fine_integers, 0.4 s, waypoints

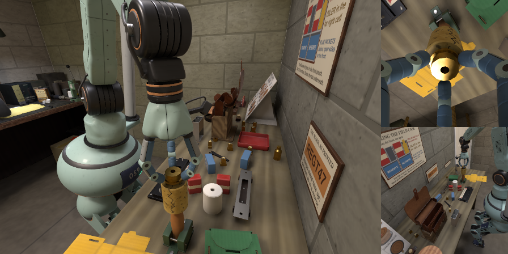R 340 -210 209, 0 0 -100, 45 -89 0, 38, tips 0 -27 147, 23 13 146, -24 14 146. Base. Camera 482 -467 430, -33 86 -40, 94 35 -3
34020,-21045,20856,-30564,-7201,-29,3826,0,-2724,14656,2336,1327,14615,-2351,1383,14649,0,0,0

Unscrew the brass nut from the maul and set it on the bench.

33999,-21062,20866,-30844,5856,-34,3847,0,-2637,14638,2295,1282,14639,-2318,1403,14642,-22,-19,1
